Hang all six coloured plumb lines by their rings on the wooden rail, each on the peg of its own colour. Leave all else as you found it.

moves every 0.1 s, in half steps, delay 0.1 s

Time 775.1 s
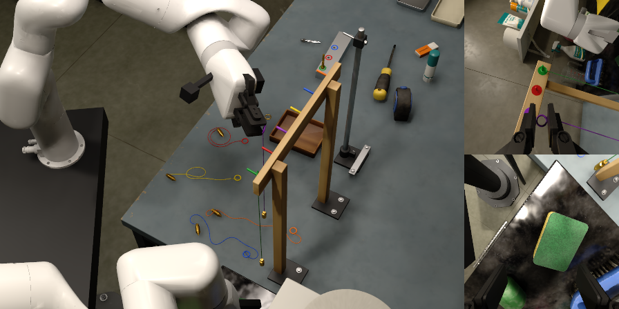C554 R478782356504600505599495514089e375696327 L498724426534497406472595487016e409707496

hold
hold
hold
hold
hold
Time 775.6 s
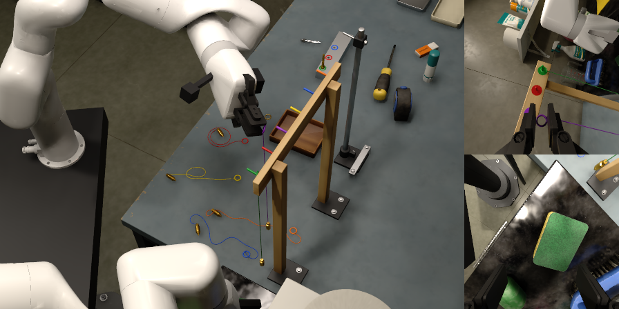C554 R478782356504600505599495514089e375696327 L498724426534497406472595487016e409707496

hold
L500492500
L500484500
L504476496
L510476494
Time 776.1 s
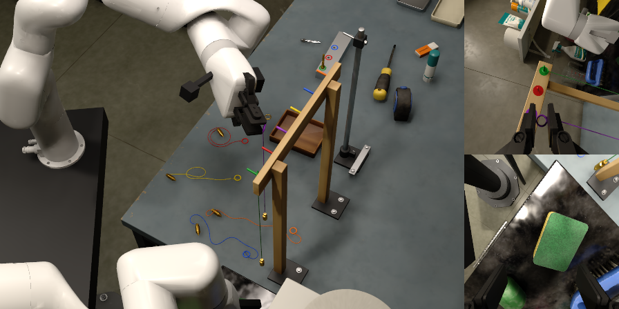C554 R478782356504600505599495514089e375696327 L498723426534497406472595486016e409706496

L516480491
L516486489
L516496489
L516500489
L516504491
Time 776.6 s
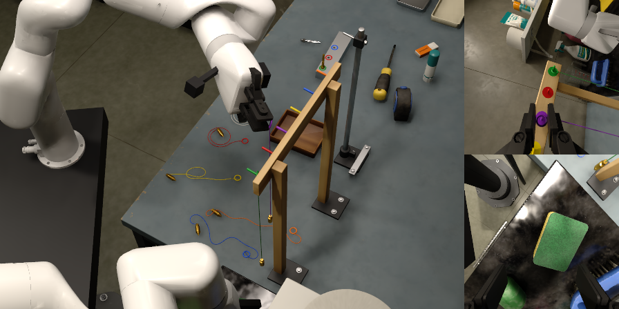C554 R478782356504600505599495514089e375696327 L502719424534497406472595487016e411708496

L516502489
L516504489
L516504491
L514504491
L512504492
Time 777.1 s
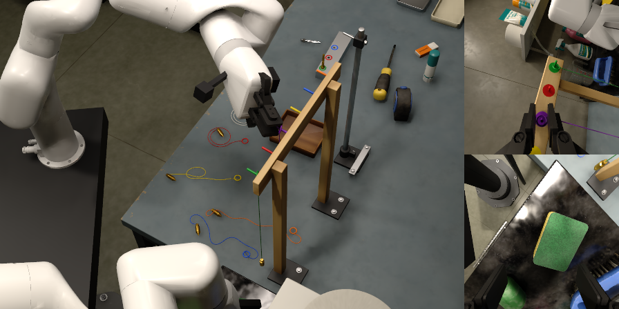C554 R478782356504600505599495514089e375696327 L506720422534497406472595487016e414710495

L508502494
hold
hold
hold
hold
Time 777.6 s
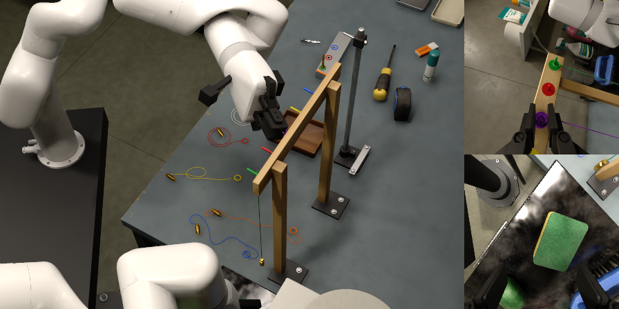C554 R478782356504600505599495514089e375696327 L507720421534497406472595487016e416712494

hold
hold
hold
hold
hold
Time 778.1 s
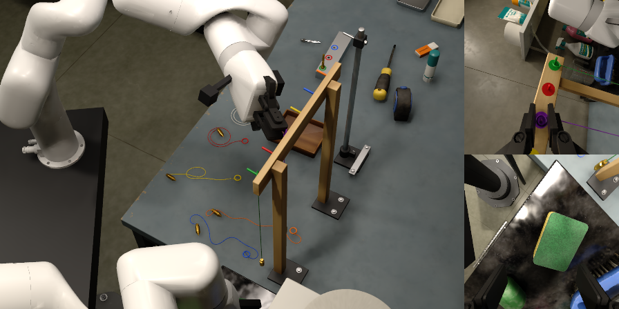C554 R478782356504600505599495514089e375696327 L507720421534497406472595487016e416712494

hold
hold
hold
L500500500500500500515
hold
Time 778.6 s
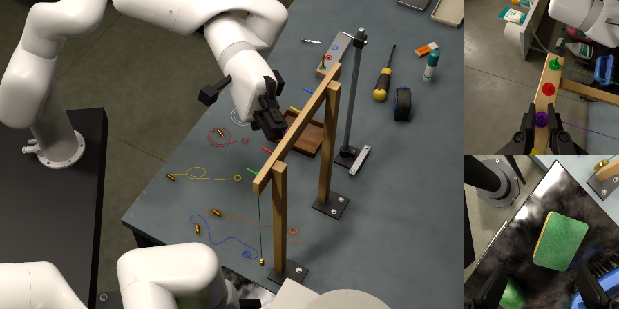C554 R478782356504600505599495514089e375696327 L507720421534497406472595487016e416712494

hold
hold
hold
L494498504
L486496509
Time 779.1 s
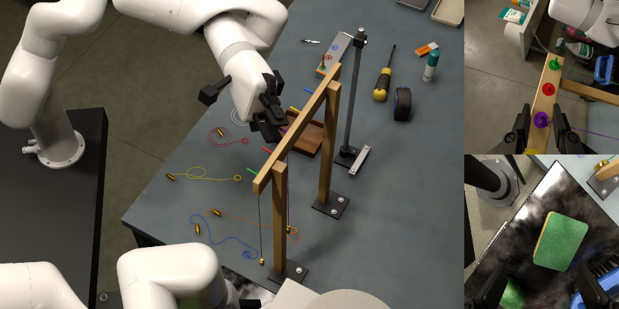C554 R478782356504600505599495514089e375696327 L507720421534497406472595487031e416712494

L471492519
L455490528
L443492536
L441500536
L459506526
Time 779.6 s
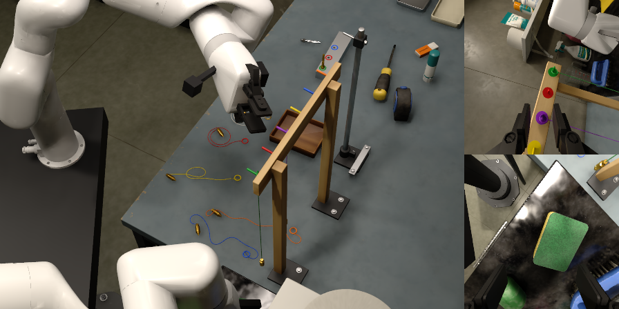C554 R478782356504600505599495514089e375696327 L499718426534496406472595486031e408706496

L482502513
L496500500
hold
hold
hold
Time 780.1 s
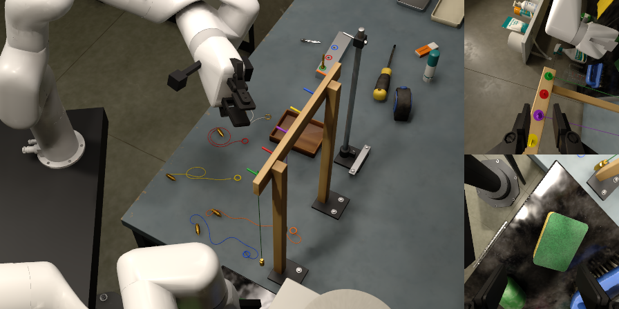C554 R478782356504600505599495514089e375696327 L493719429534497406472595486031e403703497

hold
hold
hold
hold
hold
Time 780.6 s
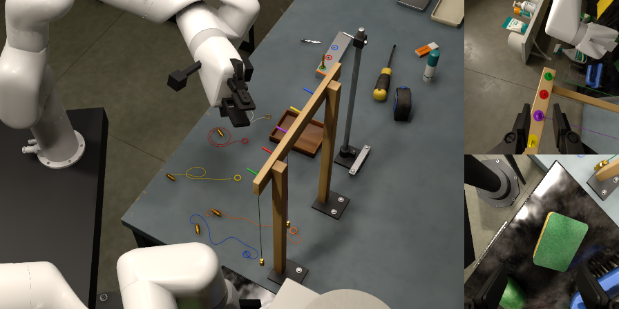C554 R478782356504600505599495514089e375696327 L493719429534497406472595487031e403703497

hold
hold
hold
hold
hold
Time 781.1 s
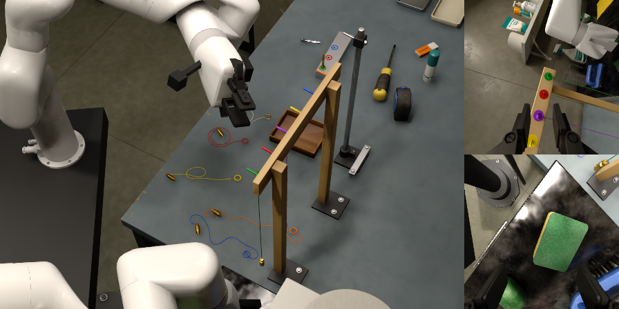C554 R478782356504600505599495514089e375696327 L493719429534497406472595487031e403703497

hold
hold
hold
hold
hold
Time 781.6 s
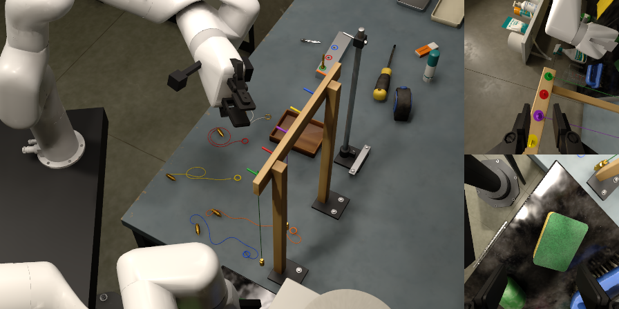C554 R478782356504600505599495514089e375696327 L493719429534497406472595487031e403703497

hold
hold
hold
hold
hold
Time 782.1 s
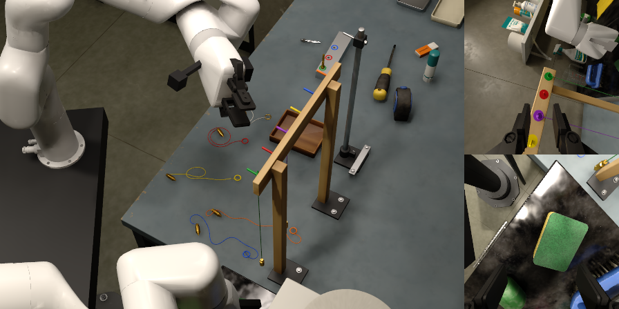C554 R478782356504600505599495514089e375696327 L493719429534497406472595487031e403703497

hold
hold
hold
hold
hold
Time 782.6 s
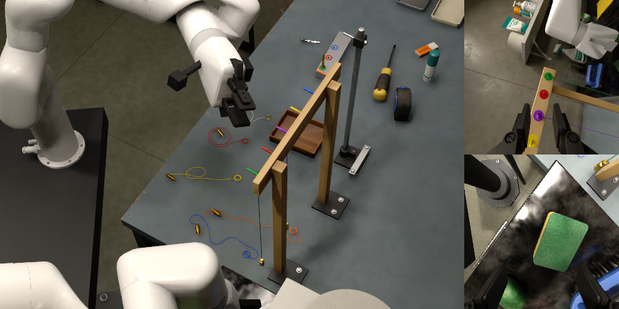C554 R478782356504600505599495514089e375696327 L493719429534497406472595487031e403703497

hold
hold
hold
hold
hold
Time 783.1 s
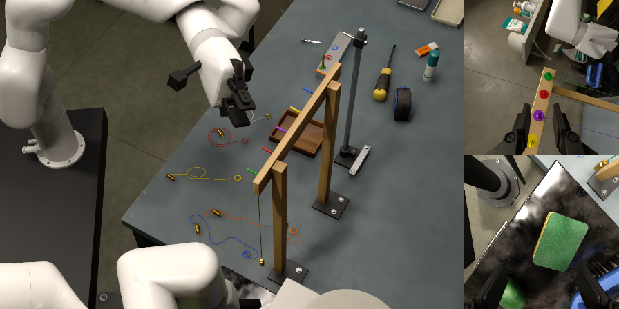C554 R478782356504600505599495514089e375696327 L493719429534497406472595487031e403703497

hold
hold
hold
hold
hold
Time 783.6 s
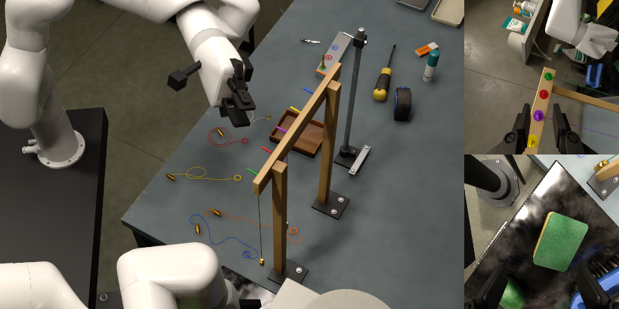C554 R478782356504600505599495514089e375696327 L493719429534497406472595487031e403703497

hold
hold
hold
hold
hold
